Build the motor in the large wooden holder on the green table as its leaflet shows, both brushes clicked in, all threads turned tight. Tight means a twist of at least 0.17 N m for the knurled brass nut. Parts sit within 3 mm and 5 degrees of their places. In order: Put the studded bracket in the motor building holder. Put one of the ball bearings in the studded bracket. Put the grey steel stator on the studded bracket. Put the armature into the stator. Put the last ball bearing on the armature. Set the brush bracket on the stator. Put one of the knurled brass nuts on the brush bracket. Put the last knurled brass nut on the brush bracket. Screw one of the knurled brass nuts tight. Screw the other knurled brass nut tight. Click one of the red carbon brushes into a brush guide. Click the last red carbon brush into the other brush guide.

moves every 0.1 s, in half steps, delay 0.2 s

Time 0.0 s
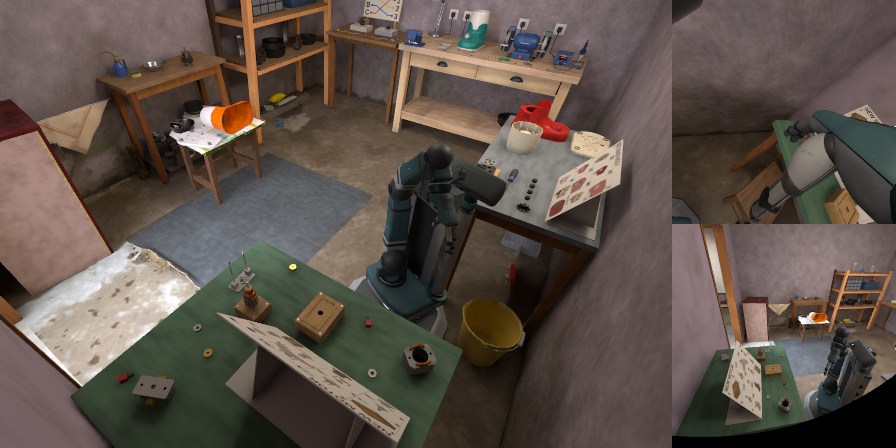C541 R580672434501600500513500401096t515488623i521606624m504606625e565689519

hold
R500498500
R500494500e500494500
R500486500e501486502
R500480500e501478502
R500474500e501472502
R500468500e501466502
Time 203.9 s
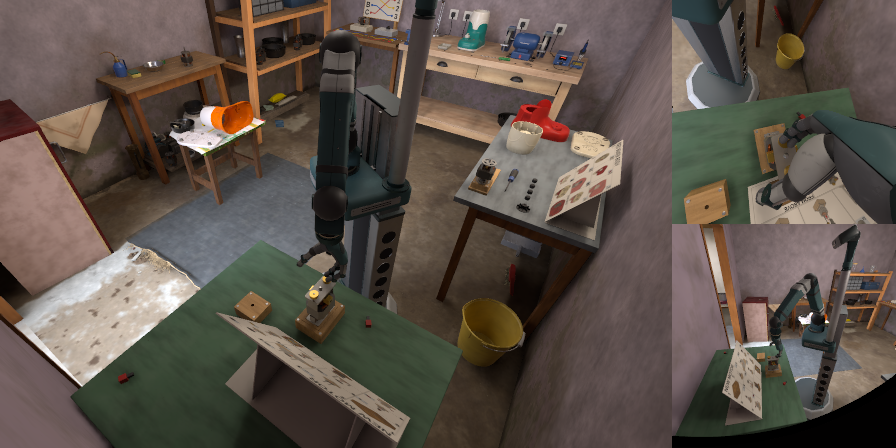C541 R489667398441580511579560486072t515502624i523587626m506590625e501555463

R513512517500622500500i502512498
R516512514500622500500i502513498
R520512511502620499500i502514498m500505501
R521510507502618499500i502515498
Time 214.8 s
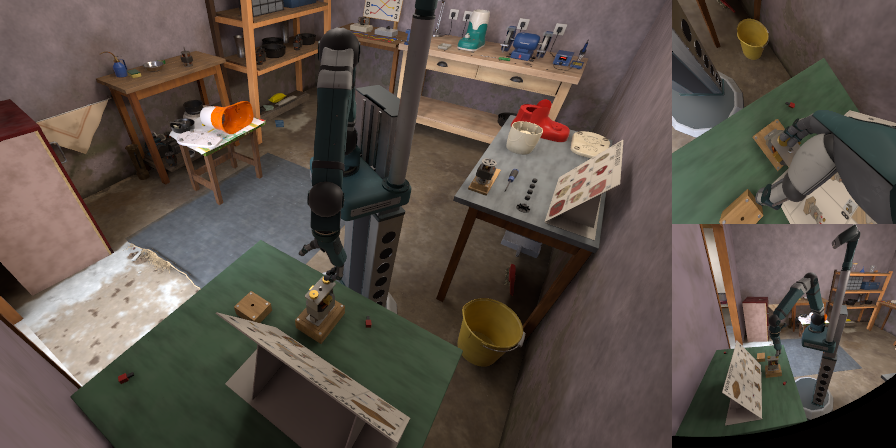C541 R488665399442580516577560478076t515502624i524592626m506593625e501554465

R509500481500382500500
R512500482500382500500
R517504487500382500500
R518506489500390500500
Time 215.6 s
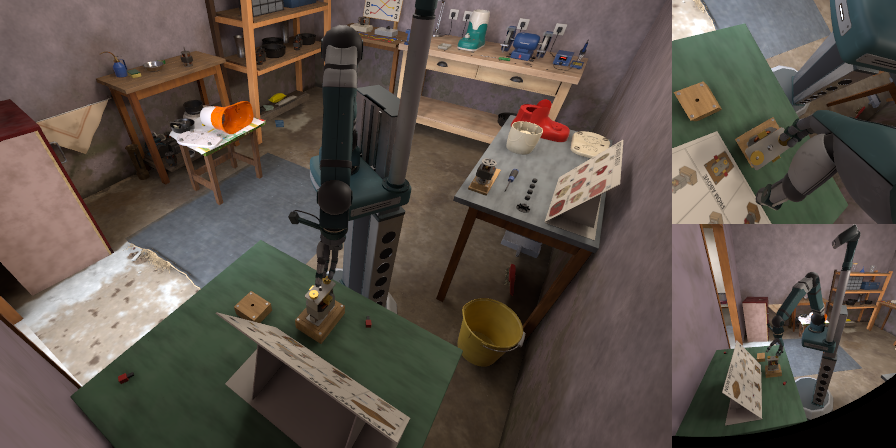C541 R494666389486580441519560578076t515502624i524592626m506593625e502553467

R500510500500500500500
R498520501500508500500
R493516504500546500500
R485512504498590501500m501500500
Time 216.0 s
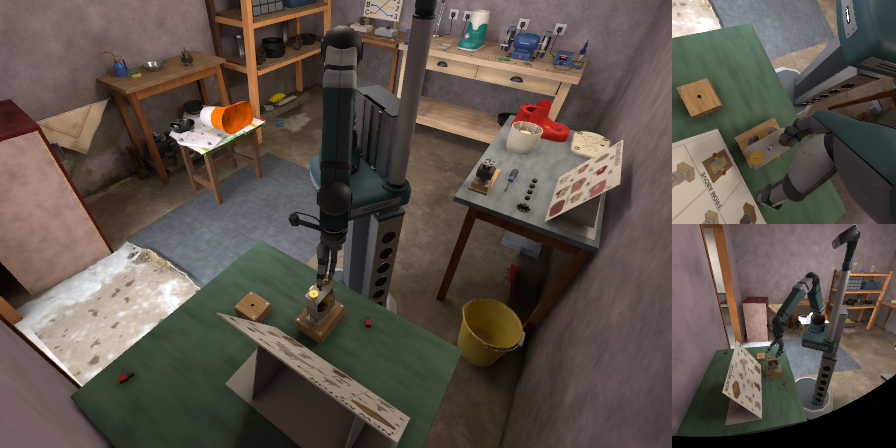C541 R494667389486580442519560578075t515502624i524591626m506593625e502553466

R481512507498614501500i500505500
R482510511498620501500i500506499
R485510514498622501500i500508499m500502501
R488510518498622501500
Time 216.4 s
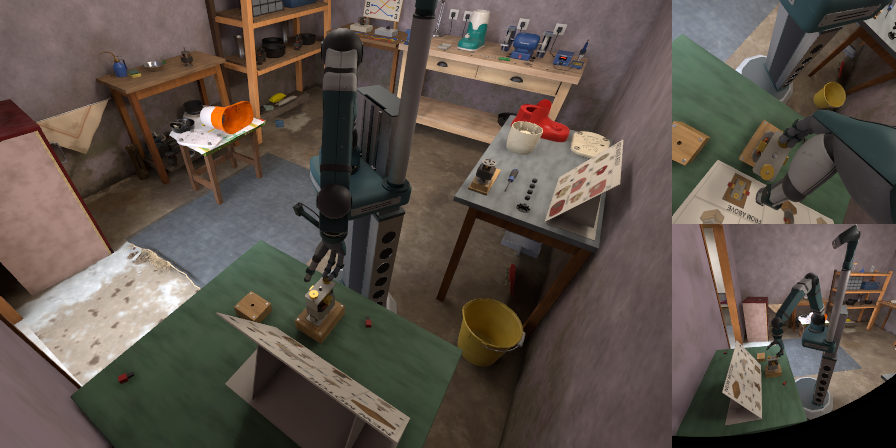C541 R490668393450580467566560545072t515502624i523587626m506590624e502555464

R493510521498622501500i500509499m500503502
R498510521498622501500i501510499
R502510522500622500500i501511499
R508510521500622500500i501511499m501504501
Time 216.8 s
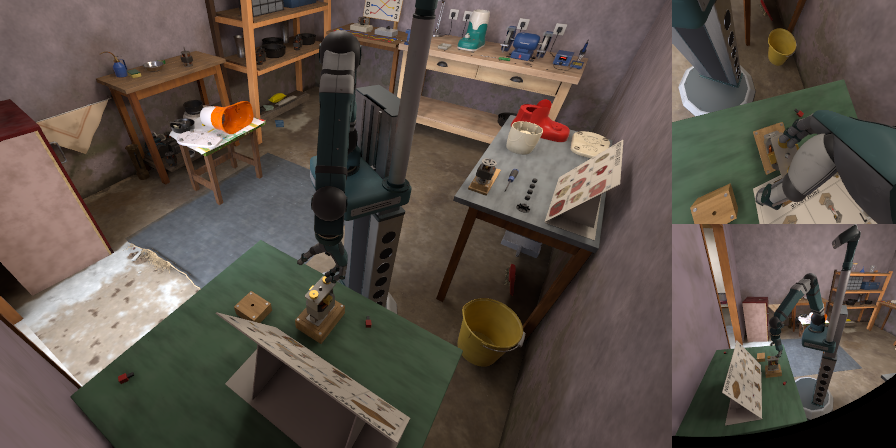C541 R489668398441580510579560486072t515502624i523588625m506590625e501555463

R511512518502622499500i501512499
R514512515502620499500m501505501
R518512512502620499500i500513499
R521512507502620499500i500514498
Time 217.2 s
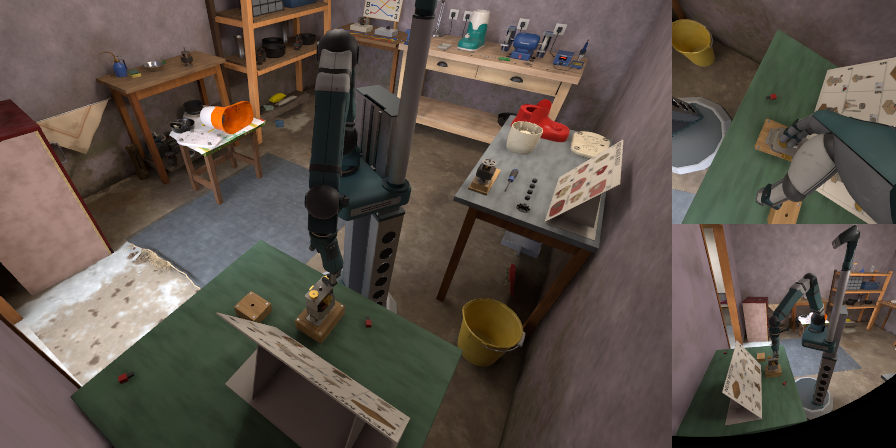C541 R492668403469580551540560431072t515502624i524588626m507590626e500555464

R521512502504618499500m500505500
R522512498504618499500i501515497
R521512492504616499500i501515497m501505500
R518512489504616499500i501516497m501505500
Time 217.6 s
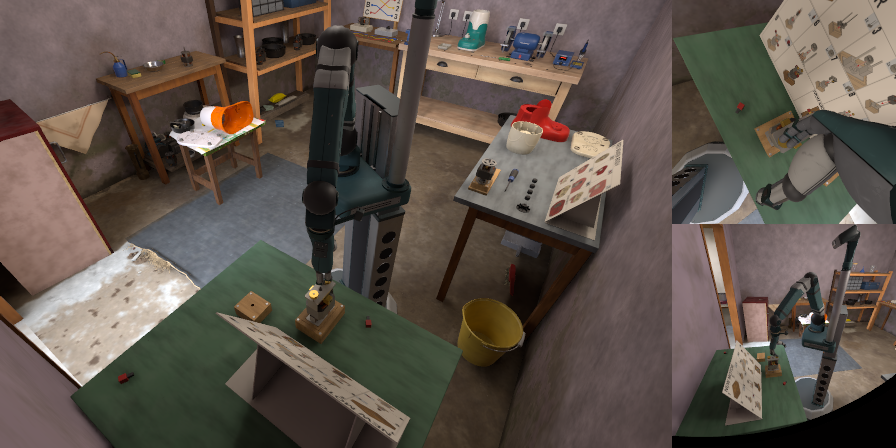C541 R498668403519581556475559423073t515502624i523589626m506591626e499554466

R515512486504616499500
R512512482504614499500i502516497m501505500
R507512479504614499500
R502514479502614499500i502516497m502504501
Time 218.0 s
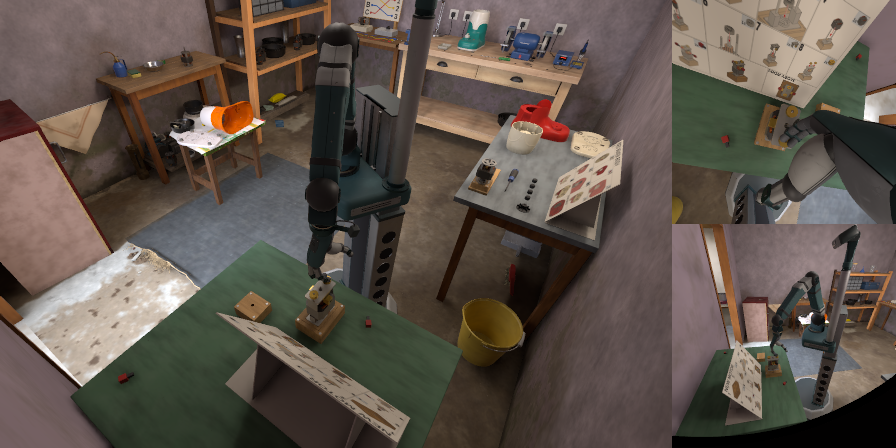C541 R503667400555580523427560467074t515502624i523590625m506592625e500553468

R499514480502614499500
R495514481502614499500i502516497
R490514480502612499500
R487514483502614499500i502517497
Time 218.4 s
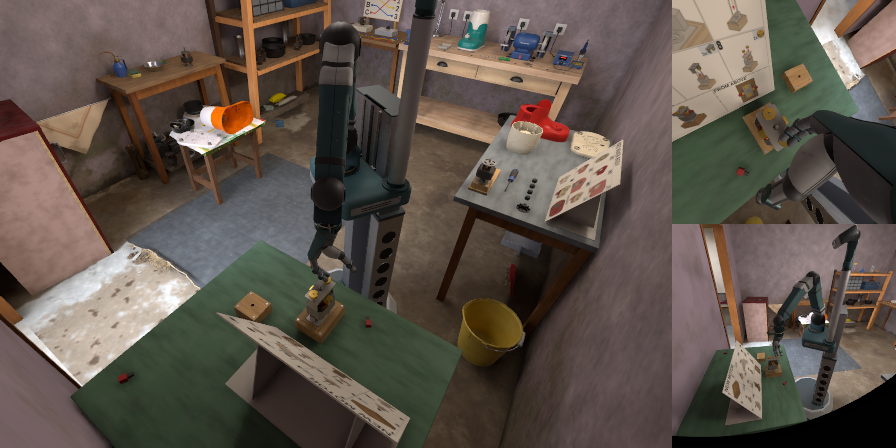C541 R503667394555580476426560530075t515502624i524591625m507592625e501552469

R484514486500616500500
R483512490500608500500i501517497
R488500495500570500500
R496488499498520501500
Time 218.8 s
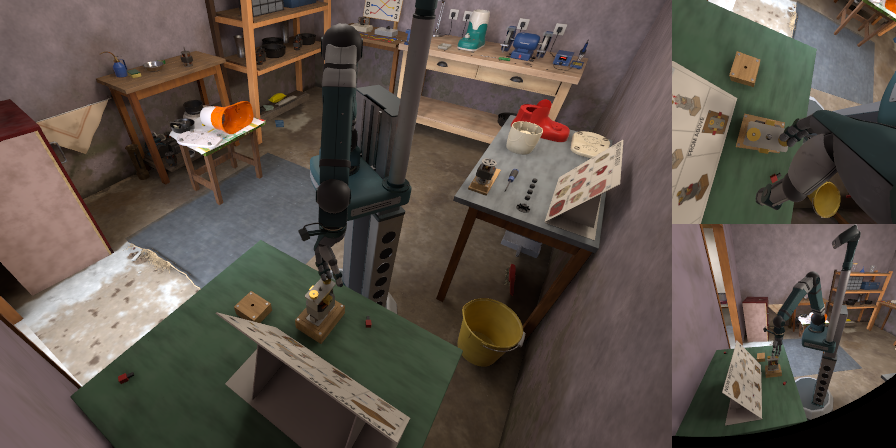C541 R499667389521580444472560575075t515502624i524591625m507593625e502553468

R505488505498460501500m500501500
R515494510498414501500i500508498m499497500
R518498512500392500500i499491501m499496499
R516500512500388500500i499486502
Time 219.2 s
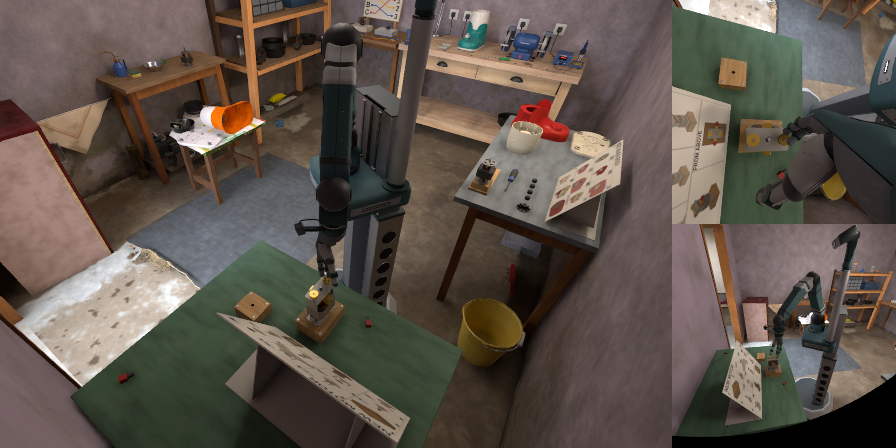C541 R499665390527580446464560571084t515502624i525607623m507595626e502552469

R511500516500388500500i499487502
R509500518500388500500
R506500521500388500500
R501500520500388500500
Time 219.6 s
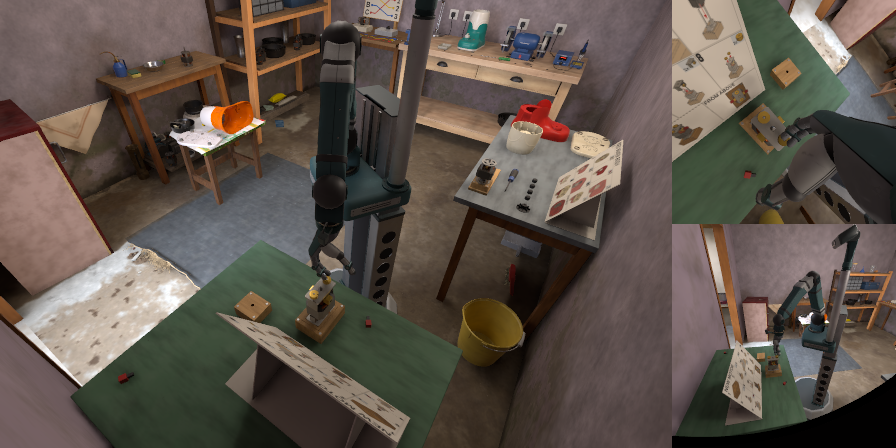C541 R503665394556580477426560530076t515502624i524593625m507592625e501552470

R496500522500388500500
R491500521500388500500
R488500518500386500500
R485500514500386500500
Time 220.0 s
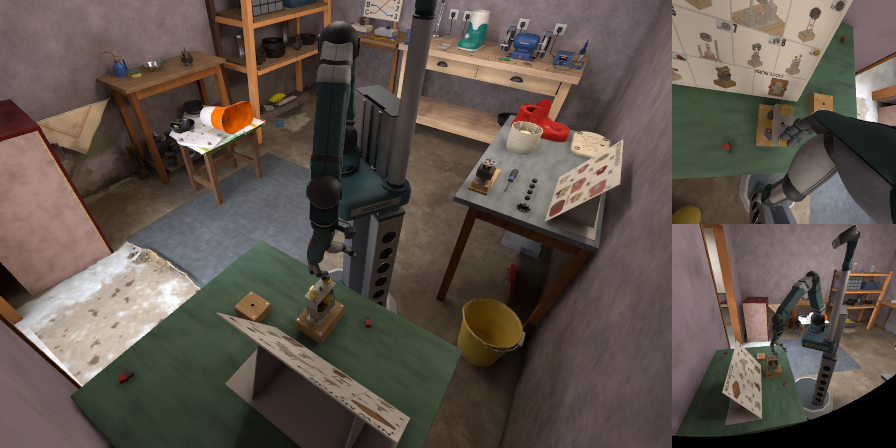C541 R502665400552580530431560460075t515502624i524592625m507592625e500552470

R483500513500386500500
R480500510500384500500
R478500504500382500500
R477500500500382500500
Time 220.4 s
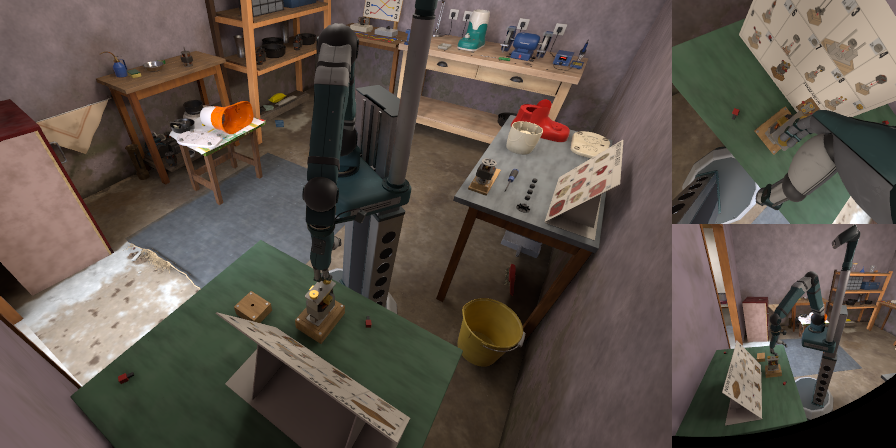C541 R498665404519580557475560424075t515502624i524592625m507592625e500553468

R479500493500384500500
R481500491500382500500
R484502486500380500500
R485500483500380500500
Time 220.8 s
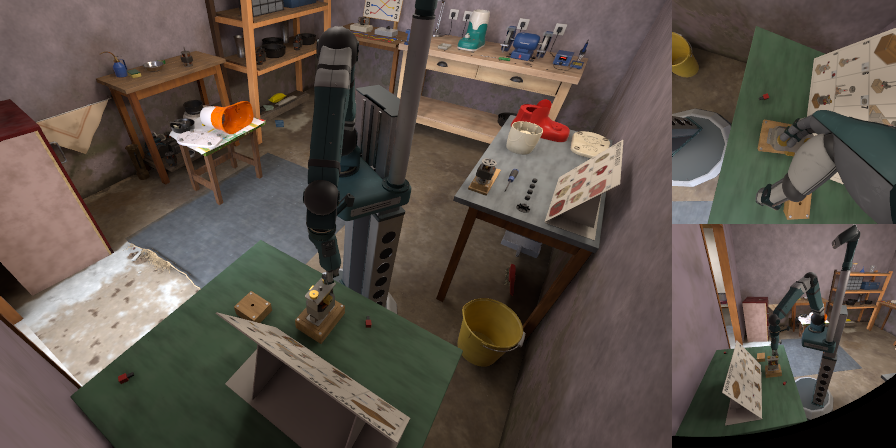C541 R491665403464580548548560436075t515502624i524592625m507592625e500554465

R490500480500380500500
R494500479500380500500
R501500479500380500500
R504500478500382500500
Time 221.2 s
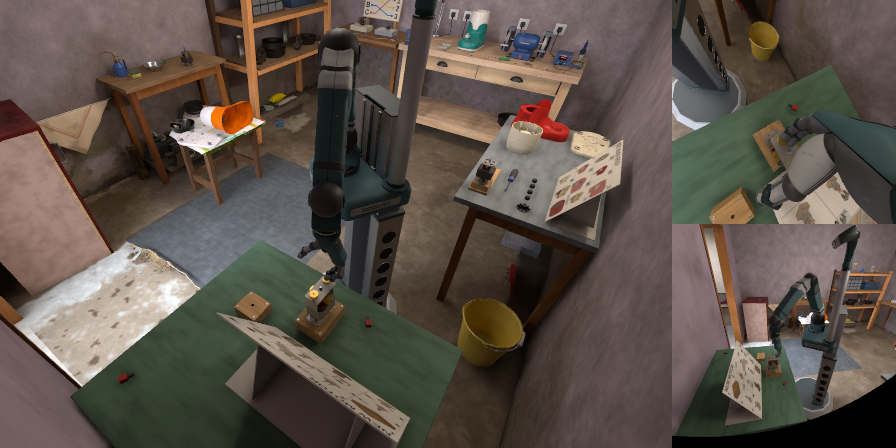C541 R488665398441580509579560487075t515502624i524592625m507592625e501554465

R509500479500382500500
R512500482500382500500
R515504488500380500500
R518506491500390500500
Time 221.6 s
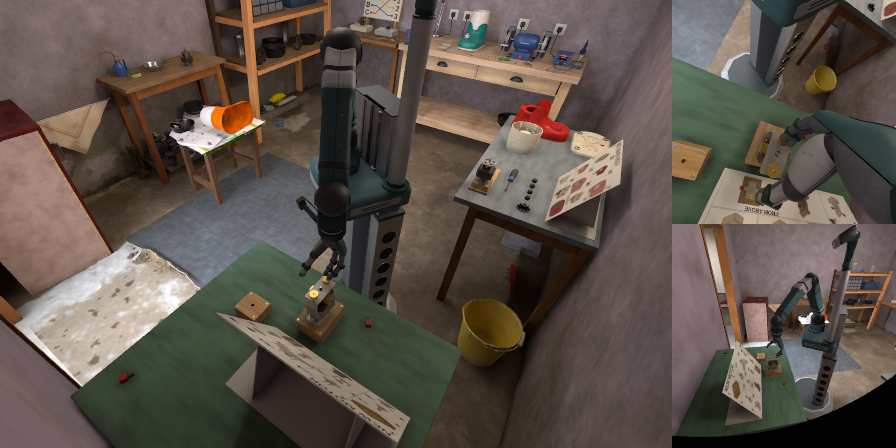C541 R490665391458580456555560558075t515502624i524592625m507592625e502554466

R513504494500430500500
R506502498500472500500
hold
hold
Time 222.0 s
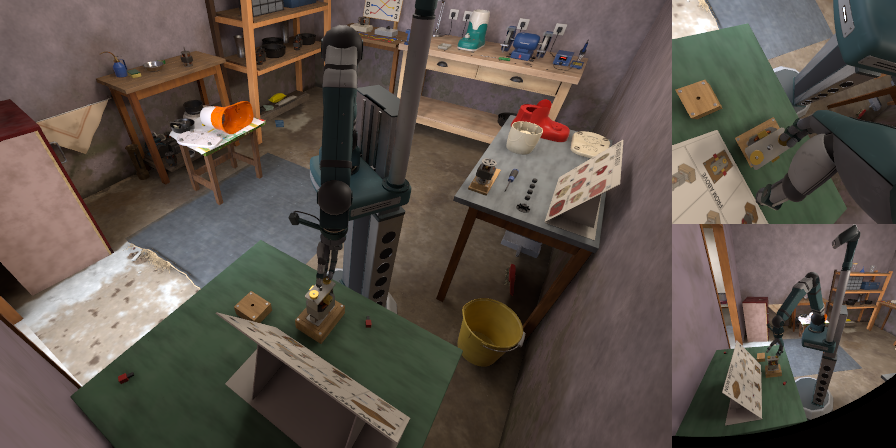C541 R494666389486580441519560578075t515502624i524592625m507592625e502553467

R500510500
R498518501500510500500
R490516503500548500500
R483512505500590500500
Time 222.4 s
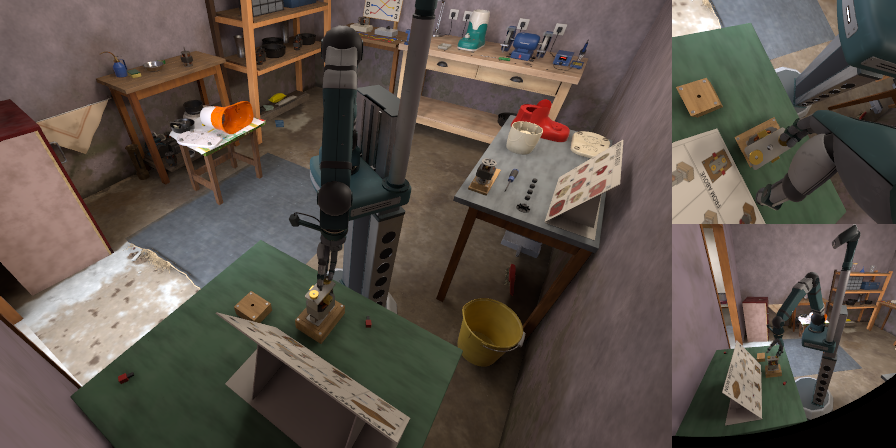C541 R494667389486580442519560578074t515502624i524591625m507592625e502553466

R481510507498614501500i501504500
R482510511498620501500i501506500m500502501
R484508517498622501500
R489510520498620501500i501507500m499503501
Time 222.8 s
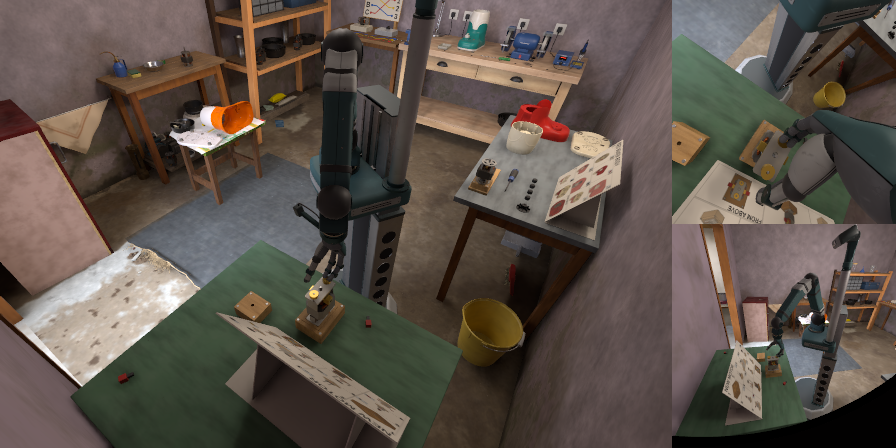C541 R490668392450580467566560545072t515502624i523588625m507590625e502555464

R493510521498622501500i501508500
R498510521500622500500i502509499
R502510522500622500500i502510499m499504501
R508510521500622500500i502510499
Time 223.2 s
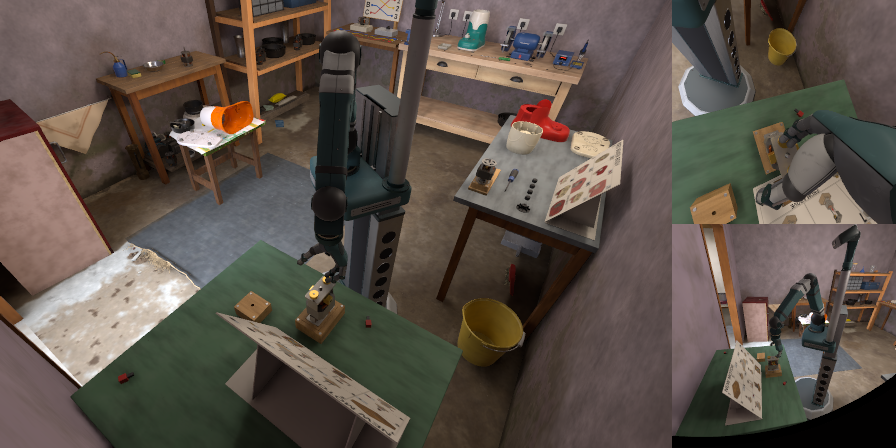C541 R489668398441580510579560486072t515502624i523588626m507591625e501555463

R511510518500622500500i502511499
R514510515502620499500i502512499
R518510512502620499500i502512498m499504501
R521512507502620499500i502513498
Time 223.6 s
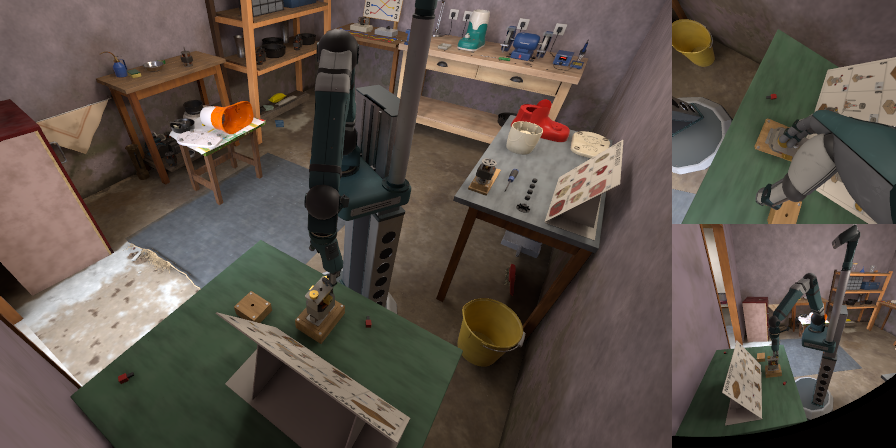C541 R492668403470580551540560430073t515502624i523588626m507591625e500555464

R521512502502618499500i503513498
R522510498504618499500i503514498m499505500
R521510492504618499500
R518512489504616499500i503515497
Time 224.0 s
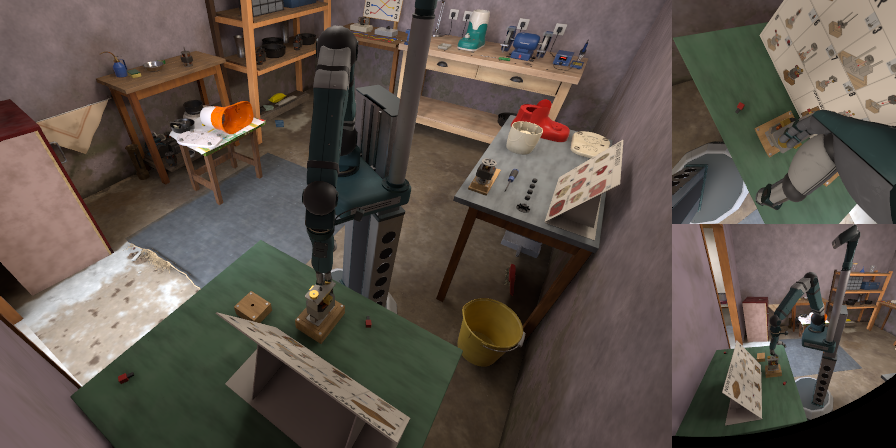C541 R499668403525581554467559426073t515502624i523589626m506591626e500553467

R515512486504614499500
R512512482504614499500i504515497m500504501
R509512479502614499500i504515497
R504512478502614499500i504516497
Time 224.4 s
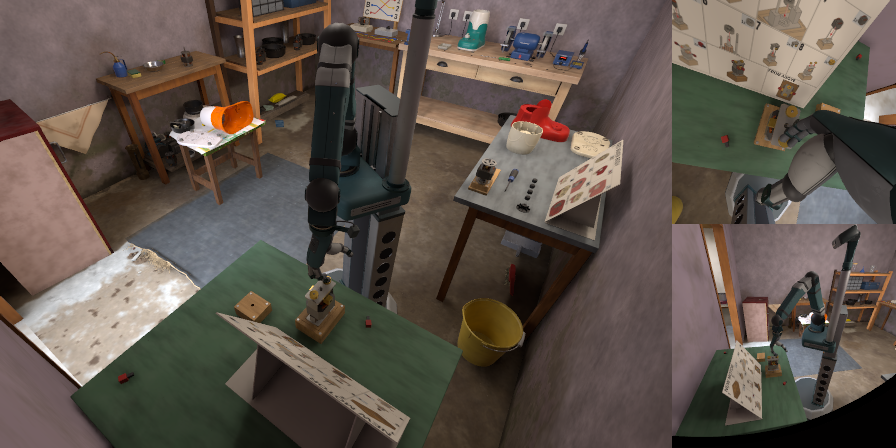C541 R503668399557580518424560474074t515502624i523590625m506592625e500552469

R500512477502614499500
R496514478502614499500
R491514482502614499500
R487514483500616500500m500502501
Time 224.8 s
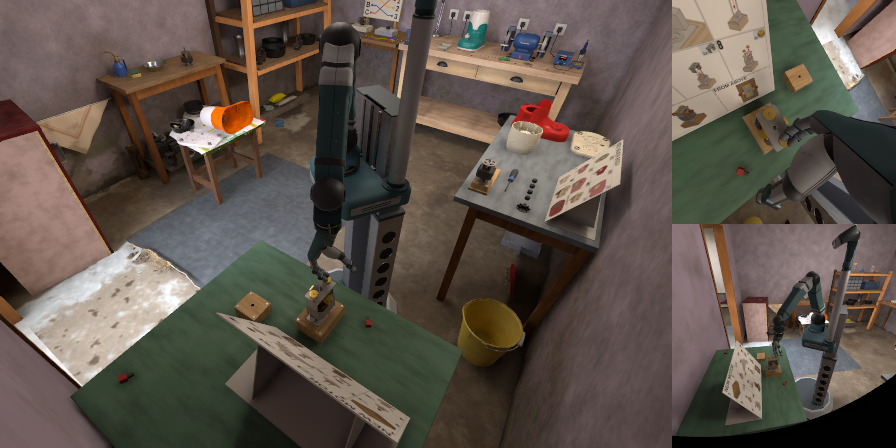C541 R503667394556580477426560530075t515502624i524591625m506593625e501552469

R484514488500616500500i502515497
R483512490500608500500i502516497
R488498495500570500500i501516497m501502501
R496486499498520501500m501501501
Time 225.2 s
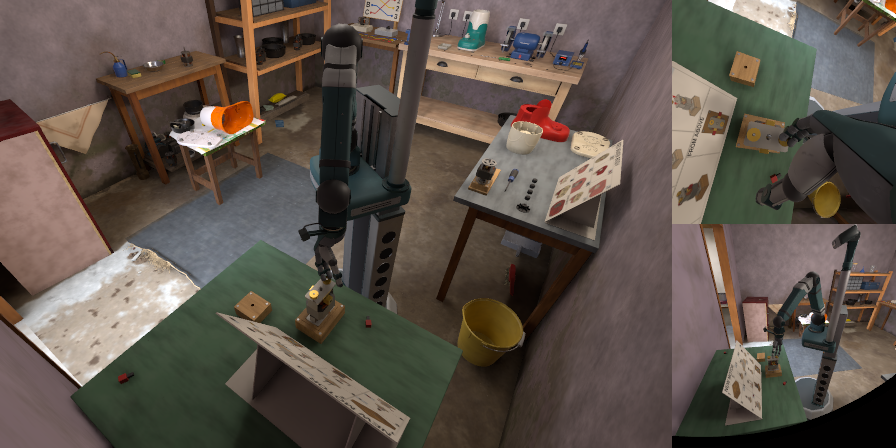C541 R499667389521580444472560575075t515502624i525591625m506593625e502553468

R505488503498460501500m500499500
R514494507498414501500i499504499m500498499
R517498510500392500500i498490502m500498499
R516500514500388500500i498487503
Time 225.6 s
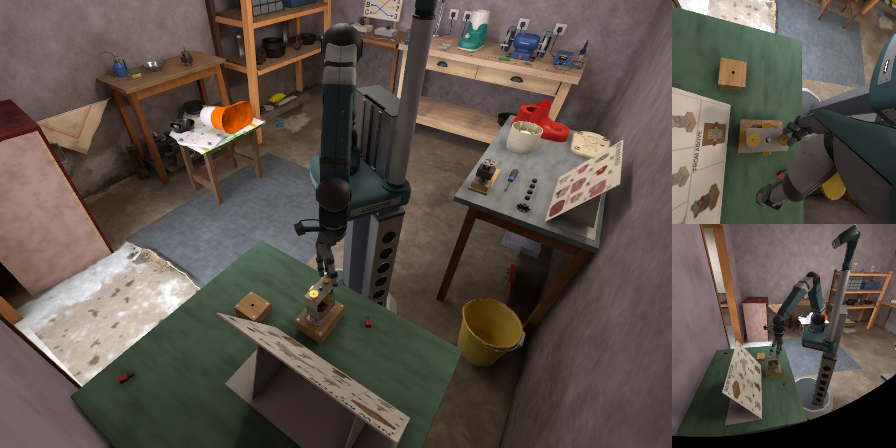C541 R499665389527580446464560571083t515502624i526606622m507593626e502552469

R511500518500388500500i499489502
R510500520498388501500i499494501
R505500519500388500500
R501500520500388500500i500499500
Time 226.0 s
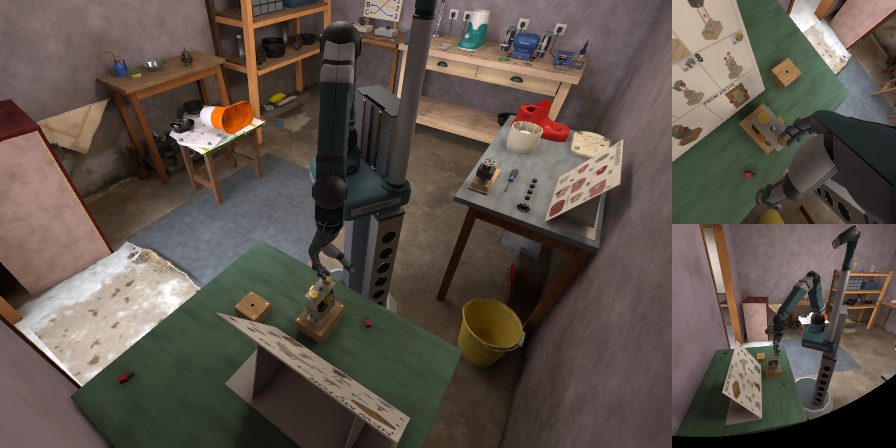C541 R503665394558580483423560523076t515502624i524593625m507592625e501552470

R496500522500386500500
R491500521500386500500
R488500518500386500500
R485500514500388500500
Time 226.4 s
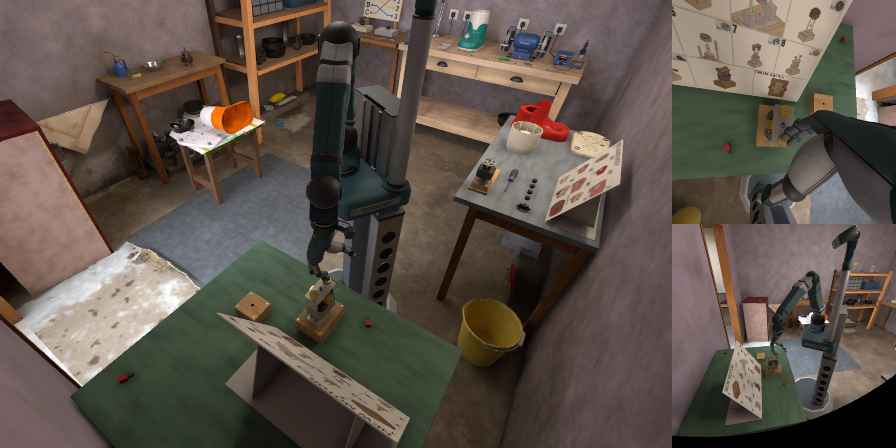C541 R503665400555580525427560467075t515502624i524592625m507592625e500552470

R483500513500386500500
R480500510500384500500
R478500504500382500500
R479500499500384500500
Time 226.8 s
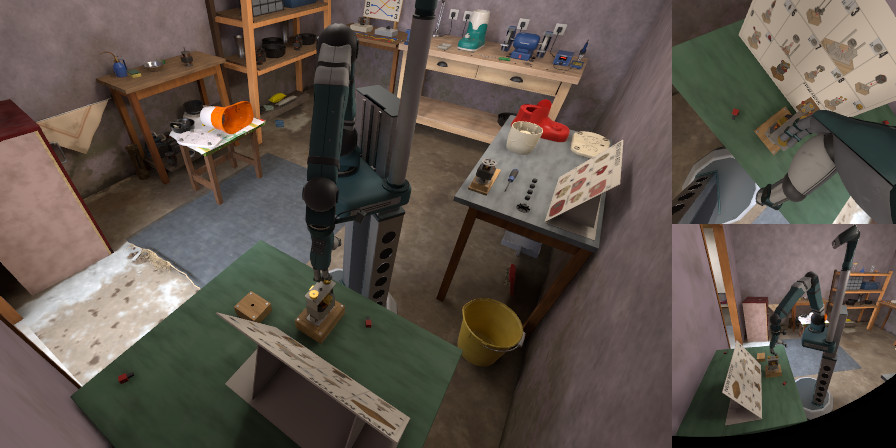C541 R498665404519580557475560424075t515502624i524592625m507592625e500553468

R480500495500382500500
R481500491500382500500
R482500486500382500500
R485500483500380500500
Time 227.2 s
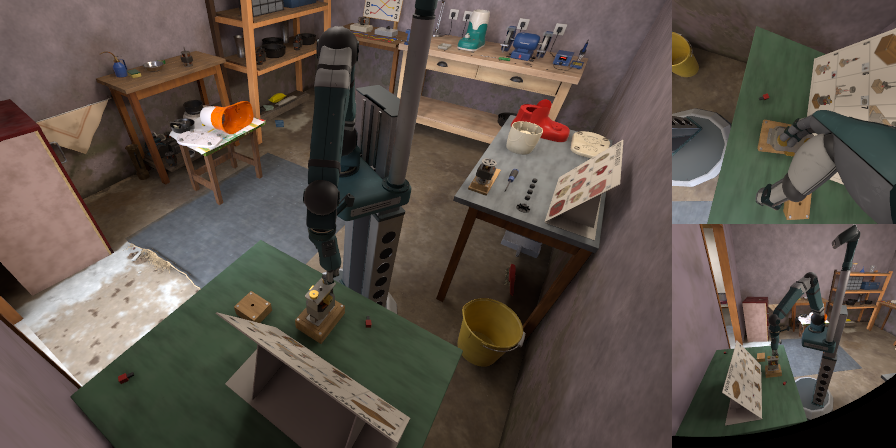C541 R491665403464580548548560436075t515502624i524592625m507592625e500554466

R490500480500380500500
R494500479500380500500
R500500477500380500500
R504500478500380500500
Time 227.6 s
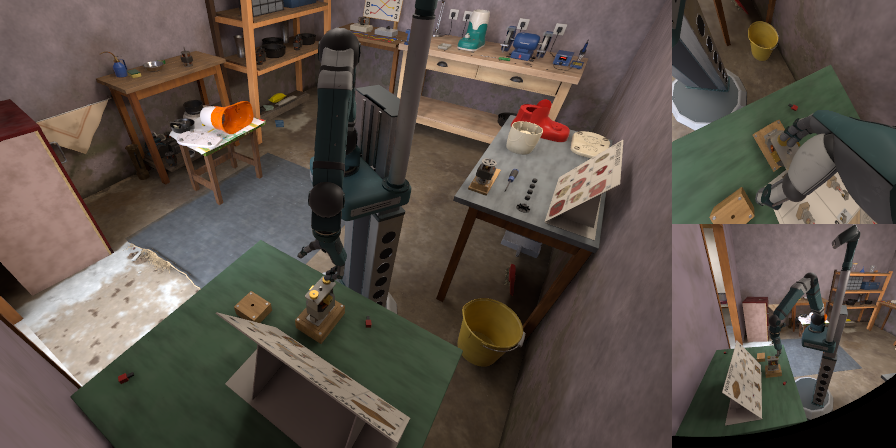C541 R488665397440580503580560495075t515502624i524592625m507592625e501554465

R509500481500380500500
R512500482500382500500
R515504486500382500500
R518506489500390500500
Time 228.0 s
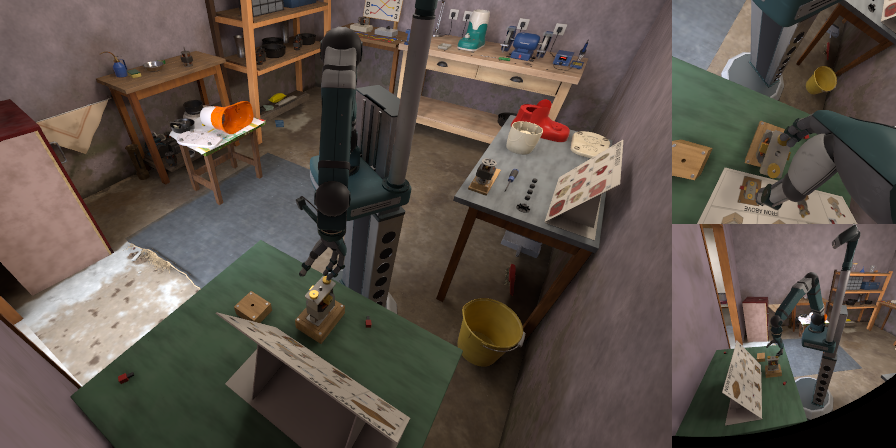C541 R490665391459580456555560558075t515502624i524592625m507592625e502554466

R513504494500430500500
hold
R500500500500496500500
hold
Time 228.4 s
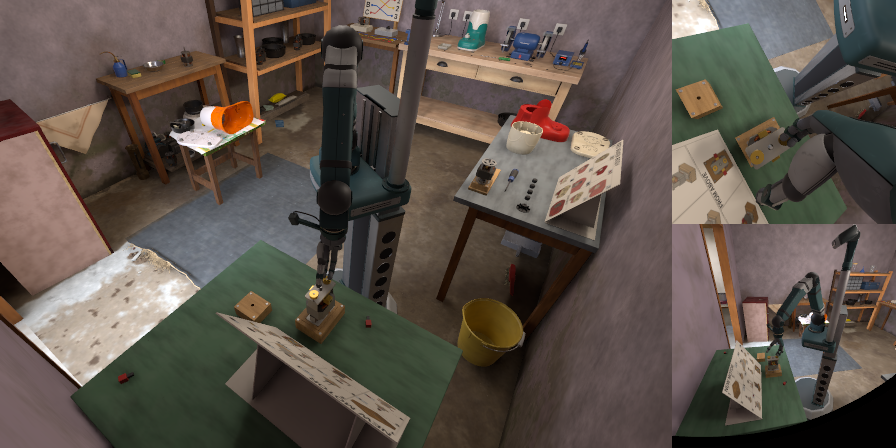C541 R494666389486580441519560578075t515502624i524592625m507592625e502553467

hold
R501512502
R501522502
R501522502
R501520498
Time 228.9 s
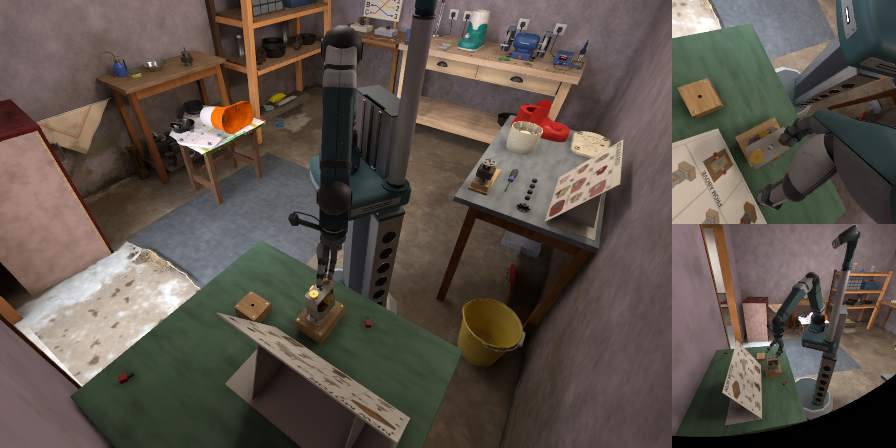C541 R494667389486580441518560578075t515502624i524592625m507592625e502554466

R500522494i500505500
R498522492498502501500i500508500m499505501
R495522491496512501500i500509500m499507501
R493520489496524501500i500511500
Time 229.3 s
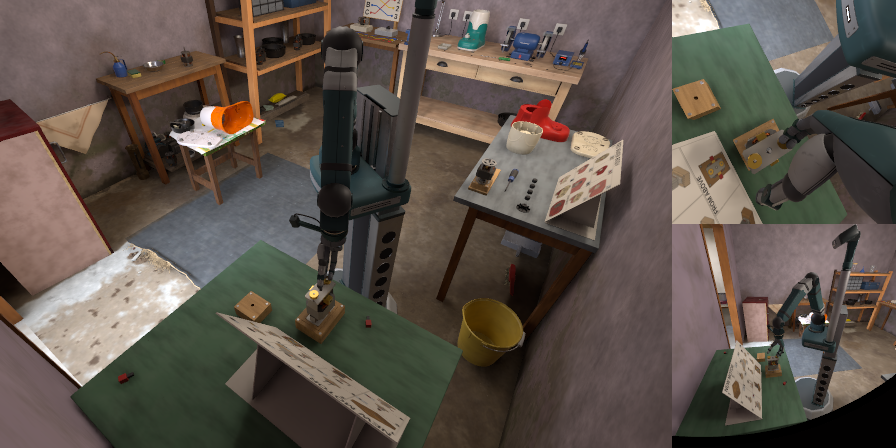C541 R494669390486581443519559579069t515502624i524585625m507587625e502554465

R493520489496530501500i501513500m500509501
R491520490496532501500i501514499m500510501
R491522490494532502500i502516499
R489522491494532500500i502517499m499510502
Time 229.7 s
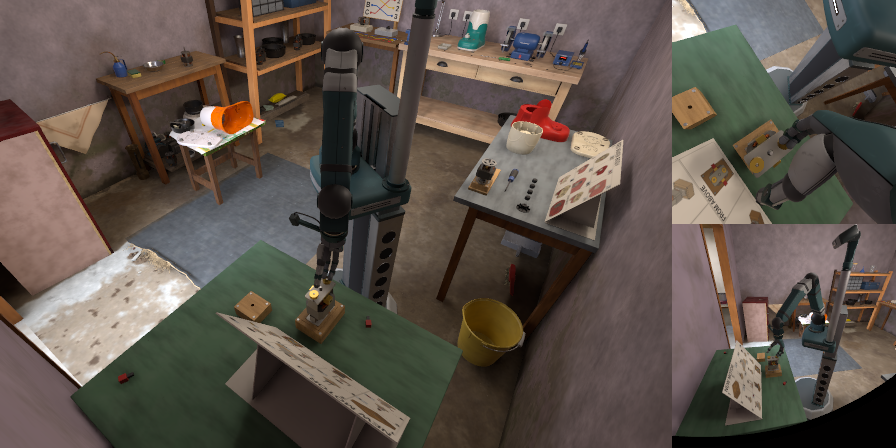C541 R493669390478581446529558576069t515502624i523585626m506588624e502554464

R490522492494534500500i502518498
R488524493494534502500i502518497m499509502
R488526495494532502500i503519496
R489526497494532502500i503520496
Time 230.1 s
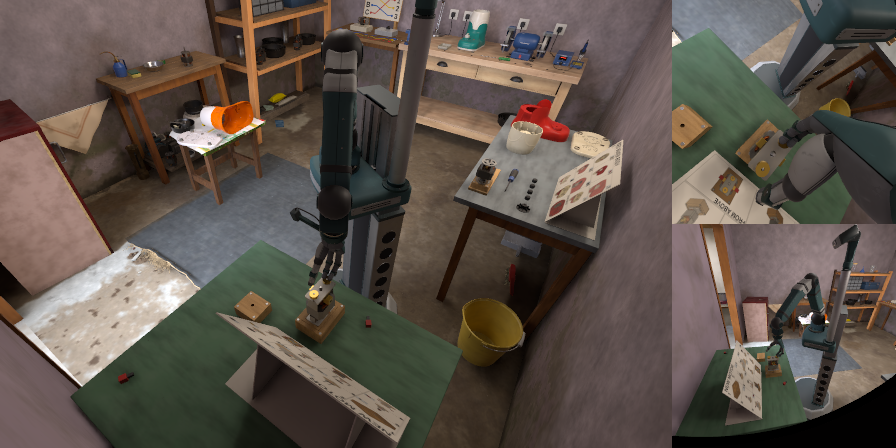C541 R492668391466581452545559567072t515502624i523586627m507591624e502555464

R489526497496534501500i503520496m498508503
R487526497496534501500i503520496
R487526497496534501500i504521496
R487526499494534502500i504521496
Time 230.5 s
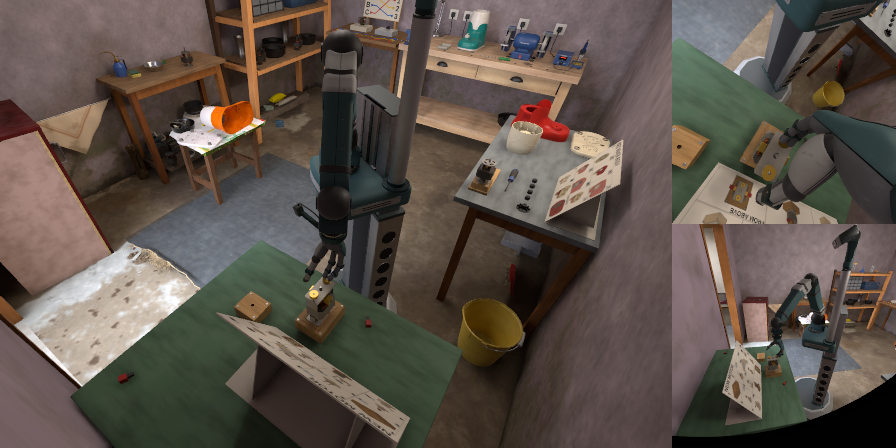C541 R490668392456581461558559556073t515502624i523588626m507592624e502555463

R487528499496534501500m498507503
R487528499496532501500i504521495
R487528499496534501500
R488528501496534501500i504522495
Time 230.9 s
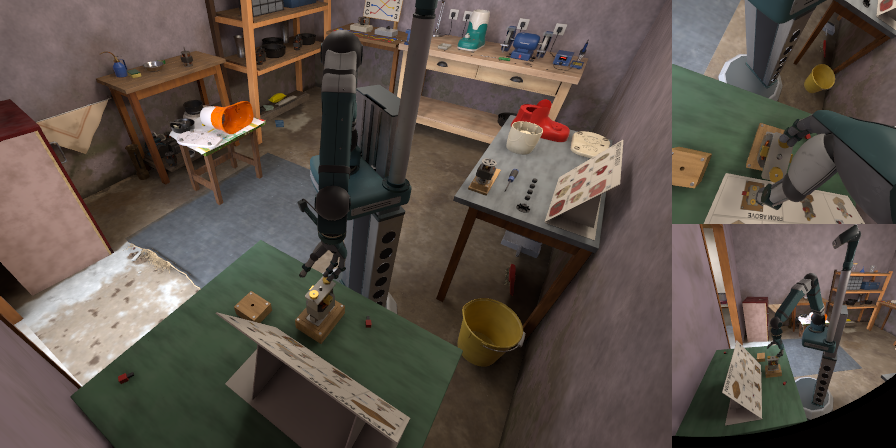C541 R489668393447580473570560539074t515502624i523590626m507593624e502555463

R488528501498534501500m498506503
R486530502498534501500
R486530502498534501500i504522495m498505504
R486530504498534501500
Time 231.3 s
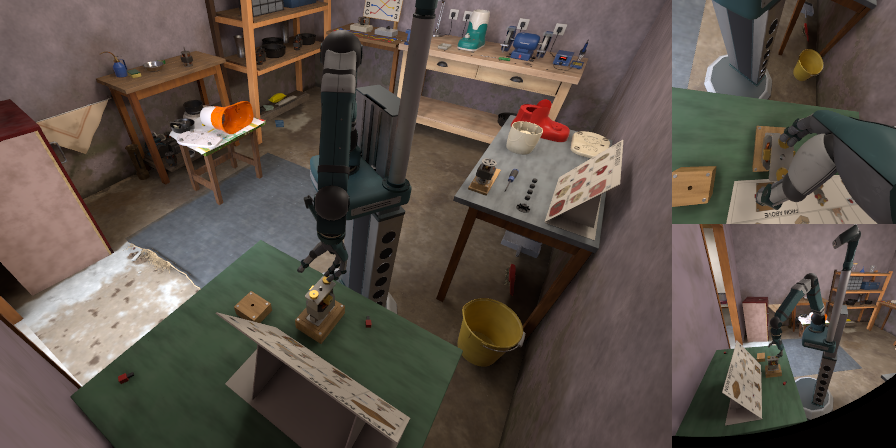C541 R489668395442580485577560522075t515502624i524591625m507593625e501555463

R486530504500536500500
R486532504500534500500m497504503
R486532502500522500500i503521495
Rm497503503
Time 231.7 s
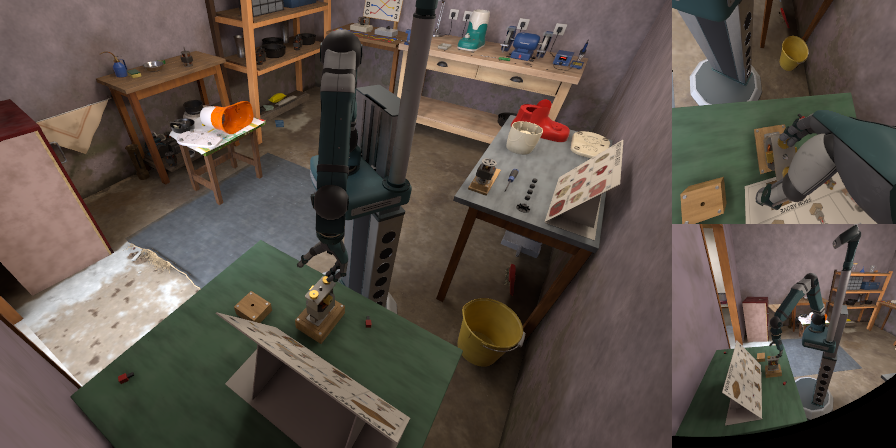C541 R489667397440580497580560503076t515502624i525592625m507594626e501555463

Ri502521495
R485532498502504499500
R485532498502506499500m497502502
R484532500502518499500
R484532502502528499500i501521494m497501502
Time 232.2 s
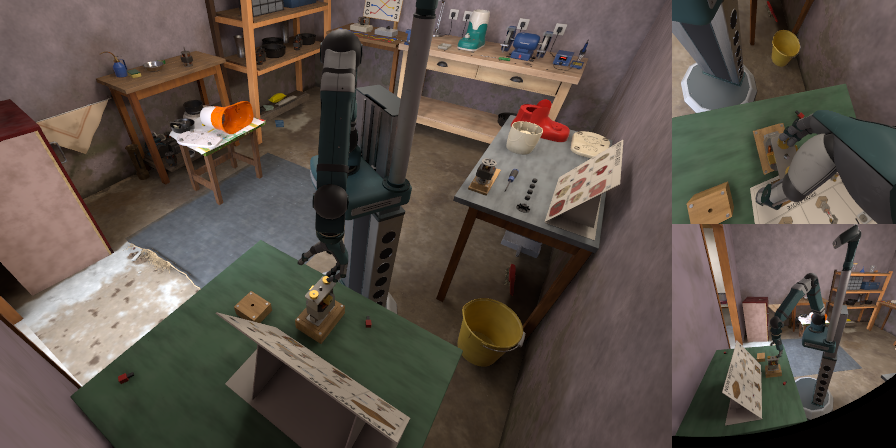C541 R489667397440580500580560499076t515502624i525592626m507594626e501555463

R486532502502522499500
hold
hold
R485530500502504499500i500521496m500502502
